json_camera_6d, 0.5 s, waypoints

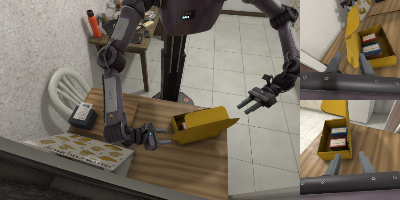R 77 172 753, 82 14 55, 23 81 -54, 43. L 446 42 763, -79 59 13, -16 -42 89, 42. Base. Camera 906, -5 -55 -83
{"right": {"position": [0.077, 0.172, 0.753], "rotation": [0.521, -0.573, -0.633, 0.228, 0.808, -0.543], "gripper": 0.043}, "left": {"position": [0.446, 0.042, 0.763], "rotation": [-0.585, -0.688, -0.429, -0.164, -0.418, 0.893], "gripper": 0.042}, "base": [0.000, 0.000, 0.000]}

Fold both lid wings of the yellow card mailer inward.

{"right": {"position": [0.077, 0.173, 0.753], "rotation": [0.521, -0.572, -0.633, 0.228, 0.808, -0.543], "gripper": 0.043}, "left": {"position": [0.468, 0.086, 0.788], "rotation": [-0.592, -0.338, -0.732, -0.219, -0.806, 0.550], "gripper": 0.042}, "base": [0.000, 0.000, 0.000]}
